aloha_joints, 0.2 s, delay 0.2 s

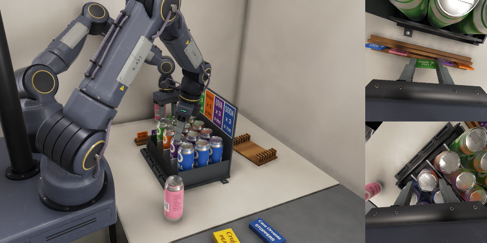R joints -28 43 -13 96 1 53 -115, 443 -42 985, -14 15 -98, 73 69 0, 55. L joints 19 53 29 86 -47 55 -61, 541 185 913, 0 -10 -99, -100 2 0, 43. Torso joints 591. Base. Camera -62 -770 1467, 52 73 -45, 83 -56 4
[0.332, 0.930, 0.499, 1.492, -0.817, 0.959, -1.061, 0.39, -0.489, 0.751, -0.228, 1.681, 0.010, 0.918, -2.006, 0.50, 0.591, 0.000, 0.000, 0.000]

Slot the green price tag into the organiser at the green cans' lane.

[0.291, 0.678, 0.432, 1.789, -0.748, 0.829, -0.486, 0.30, -0.426, 0.595, -0.295, 1.730, -0.103, 0.961, -2.083, 0.50, 0.591, 0.000, 0.000, 0.000]
